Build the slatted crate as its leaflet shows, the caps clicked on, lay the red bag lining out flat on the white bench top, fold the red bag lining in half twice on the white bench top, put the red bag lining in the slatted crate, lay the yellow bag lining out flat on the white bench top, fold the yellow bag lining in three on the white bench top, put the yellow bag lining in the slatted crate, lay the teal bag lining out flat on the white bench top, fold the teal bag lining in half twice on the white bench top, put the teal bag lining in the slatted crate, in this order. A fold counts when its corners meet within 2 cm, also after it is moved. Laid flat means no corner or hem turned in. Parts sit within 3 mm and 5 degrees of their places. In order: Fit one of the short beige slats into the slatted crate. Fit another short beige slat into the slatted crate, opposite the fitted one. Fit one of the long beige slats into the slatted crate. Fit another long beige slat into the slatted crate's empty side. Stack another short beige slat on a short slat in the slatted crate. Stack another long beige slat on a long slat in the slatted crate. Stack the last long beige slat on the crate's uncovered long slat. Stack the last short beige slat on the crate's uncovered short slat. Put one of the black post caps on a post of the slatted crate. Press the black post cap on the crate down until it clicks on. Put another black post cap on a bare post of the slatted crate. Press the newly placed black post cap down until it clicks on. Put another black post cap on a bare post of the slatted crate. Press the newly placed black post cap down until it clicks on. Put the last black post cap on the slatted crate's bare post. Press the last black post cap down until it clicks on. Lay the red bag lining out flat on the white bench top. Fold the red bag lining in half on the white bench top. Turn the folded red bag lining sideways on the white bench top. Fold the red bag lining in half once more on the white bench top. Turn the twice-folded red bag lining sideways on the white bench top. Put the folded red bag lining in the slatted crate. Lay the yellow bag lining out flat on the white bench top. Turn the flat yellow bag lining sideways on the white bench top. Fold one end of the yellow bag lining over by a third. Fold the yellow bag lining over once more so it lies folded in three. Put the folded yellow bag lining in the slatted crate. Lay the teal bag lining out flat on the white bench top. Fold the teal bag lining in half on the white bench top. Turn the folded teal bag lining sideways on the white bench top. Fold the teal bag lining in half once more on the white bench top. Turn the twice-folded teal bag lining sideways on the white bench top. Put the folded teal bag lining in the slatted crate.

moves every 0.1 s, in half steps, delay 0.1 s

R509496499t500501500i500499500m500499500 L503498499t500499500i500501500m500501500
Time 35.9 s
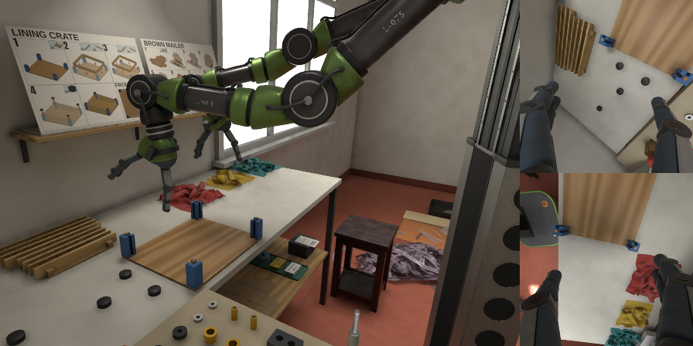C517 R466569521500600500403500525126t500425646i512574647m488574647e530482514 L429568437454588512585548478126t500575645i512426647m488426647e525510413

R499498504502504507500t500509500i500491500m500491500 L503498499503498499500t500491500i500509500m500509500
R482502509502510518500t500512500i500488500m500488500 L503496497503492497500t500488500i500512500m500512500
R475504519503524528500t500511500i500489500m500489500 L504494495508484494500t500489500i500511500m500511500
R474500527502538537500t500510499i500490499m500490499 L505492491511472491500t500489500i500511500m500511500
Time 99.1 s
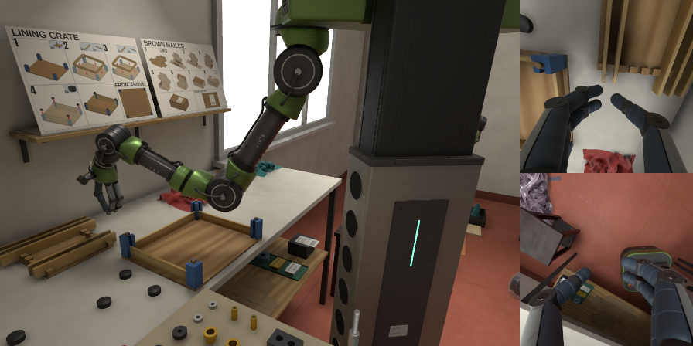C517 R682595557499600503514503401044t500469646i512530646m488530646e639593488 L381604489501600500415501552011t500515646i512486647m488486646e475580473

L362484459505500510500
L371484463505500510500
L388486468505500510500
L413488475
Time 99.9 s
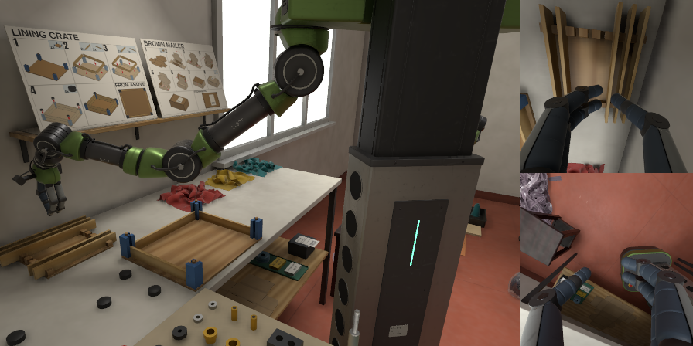C517 R682595557499600503514503401044t500469646i512530646m488530646e639593488 L345601479494600504415492552011t500515646i512486647m488486646e450558468

hold
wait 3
R505500497
L504496499
hold
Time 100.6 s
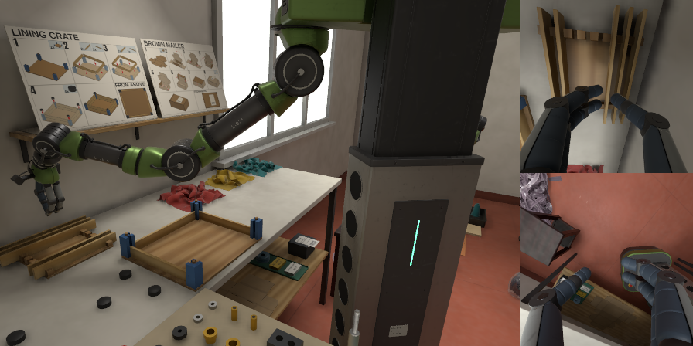C517 R682595557499600503514503401044t500469646i512530646m488530646e639593488 L345600479493600504415492552011t500515646i512486647m488486646e450558468

hold
L503498499
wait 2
R501506498 L501502498
R503518499e500518500 L501514498e498516499
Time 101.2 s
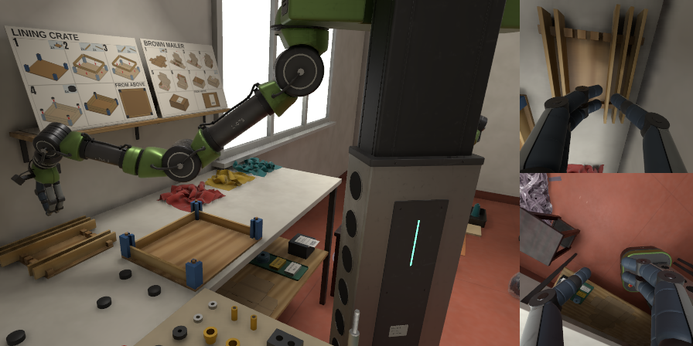C517 R682595557499600503514503401044t500469646i512530646m488530646e639593488 L345600479493600504415492552011t500515646i512486647m488486646e450558468

R503534499e500534500 L503530499e500534500
R503544499e501546503 L503542499e500546500
R503540499e501544503 L503538499e500542500
R501526498e501528503 L503524499
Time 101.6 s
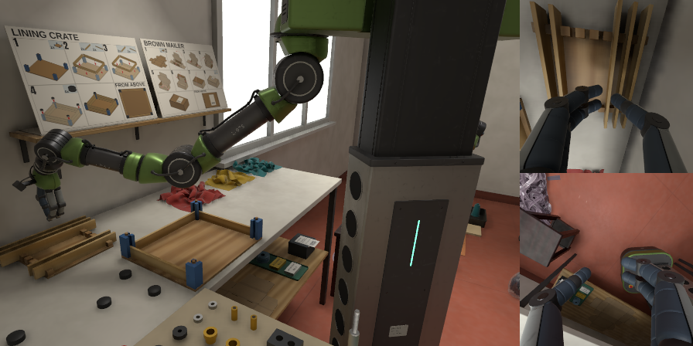C517 R682601557499600503514503401044t500469646i512530646m488530646e639599488 L345607479493600504415492552011t500515646i512486647m488486646e450564468

hold
hold
hold
L497506501
L492514504
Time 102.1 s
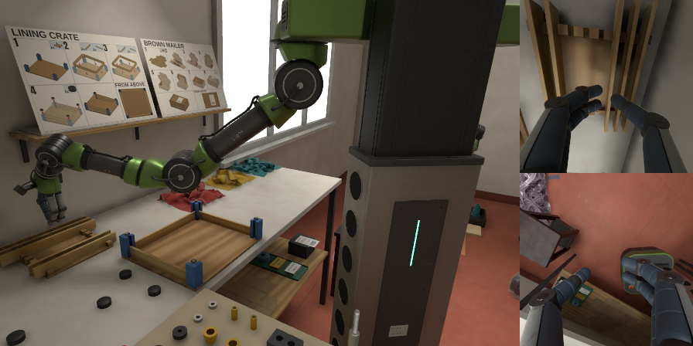C517 R682602557499600503514503401044t500469646i512530646m488530646e639601488 L345608479493600504415492552011t500515646i512486647m488486646e450566468

R503500499 L489524507
L487530506
L487530506
L490526505
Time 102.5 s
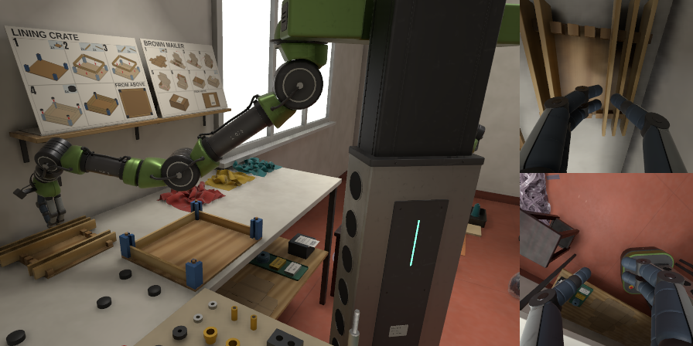C517 R682602557499600503514503401044t500469646i512530646m488530646e639601488 L343612480493600504415492552011t500515646i512486647m488486646e448564469

hold
hold
hold
L503498499
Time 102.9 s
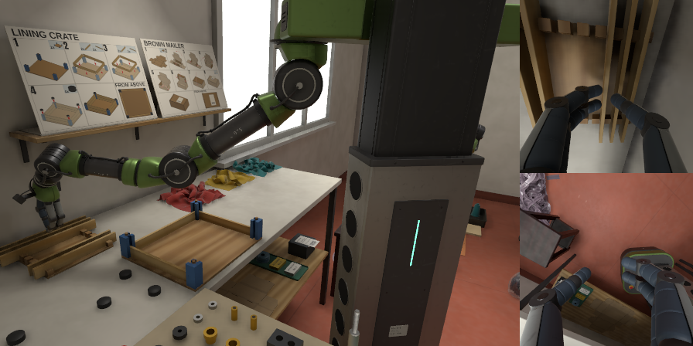C517 R682602557499600503514503401044t500469646i512530646m488530646e639601488 L342615481493600504415492552011t500515646i512486647m488486646e447563469

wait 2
L501508498
L500516500
L500528500
L498536499502500501500
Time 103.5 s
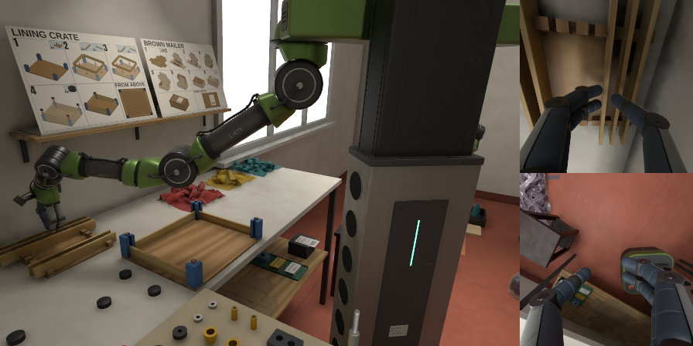C517 R682602557499600503514503401044t500469646i512530646m488530646e639601488 L342618481493600504415492552011t500515646i512486647m488486646e447563469

L500538500
L501534498
L501524498
L503514499
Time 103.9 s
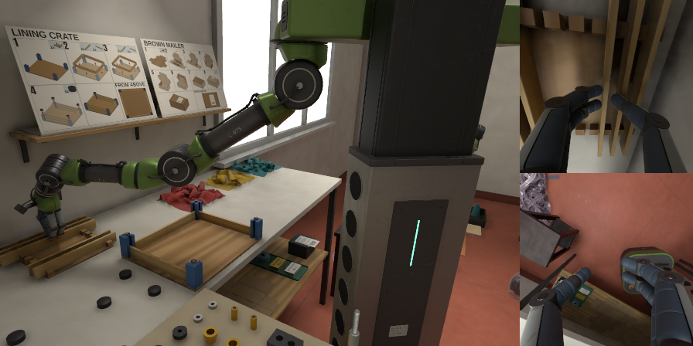C517 R682602557499600503514503401044t500469646i512530646m488530646e639601488 L341623481493600505415491552011t500515646i512486647m488486646e447562469

hold
Lt500502500
hold
Lt500497500i500504500m500503500
Li500505500m500504500
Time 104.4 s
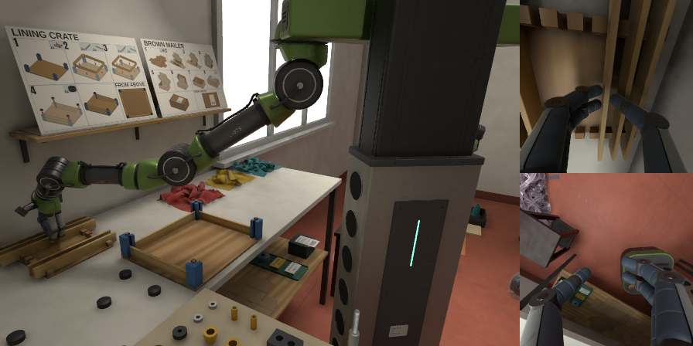C517 R682602557499600503514503401044t500469646i512530646m488530646e639601488 L341624481493600505415491552010t500514645i512486647m488486646e446562469

Lt500497501i500505500
Li500501500m500504500
Lt500491496i500508496m500507497
Lt500480489i500517492m500515493
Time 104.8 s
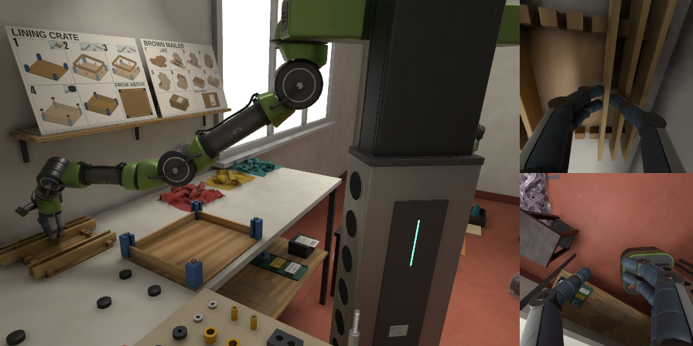C517 R682602557499600503514503401044t500469646i512530646m488530646e639601488 L341624481493600505415491552006t500512646i512489647m488489647e446562469

Lt500472482i500523488m500522488
Lt500474484
Li500524488m500522488
hold
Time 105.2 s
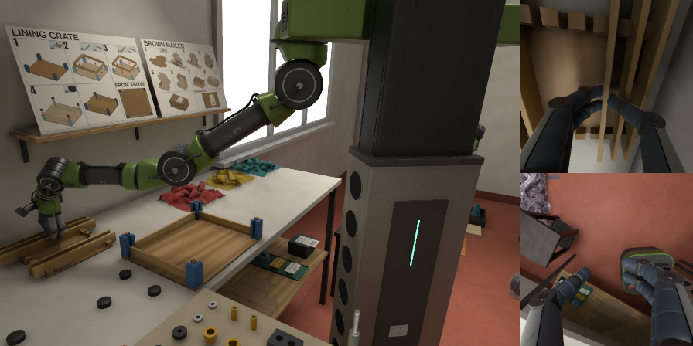C517 R682602557499600503514503401044t500469646i512530646m488530646e639601488 L341625481493600505415491552001t500508644i512490646m488490646e446562469

hold
hold
L503492499
L503484499
L503470499
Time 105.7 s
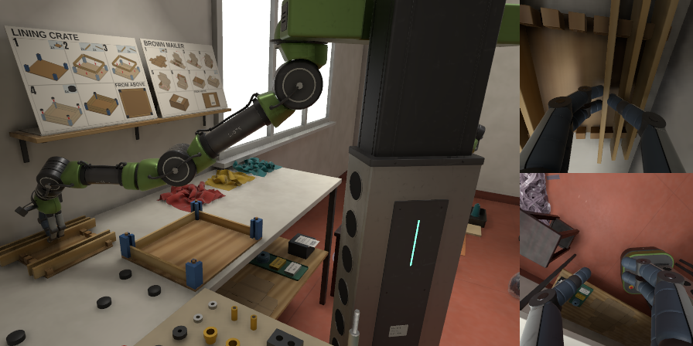C517 R682602557499600503514503401044t500469646i512530646m488530646e639601488 L341624481493600505415491552001t500509644i512490646m488490646e446562469

L503454497
L511436493
L521422488
L541418480
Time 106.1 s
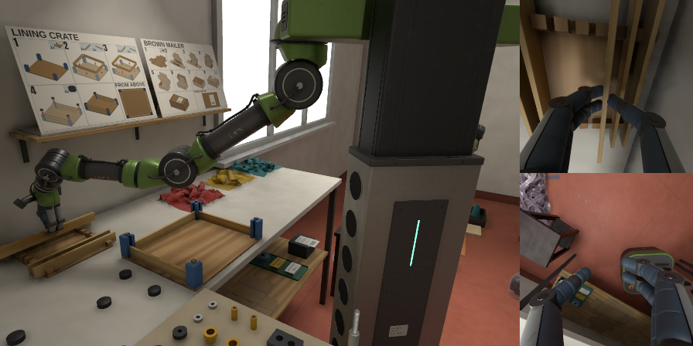C517 R682602557499600503514503401044t500469646i512530646m488530646e639601488 L342615481493600505415491552001t500508644i512490646m488490646e448564469

L562422473498500499500
L587436466
L608450461497500497500
L624470460497500495500
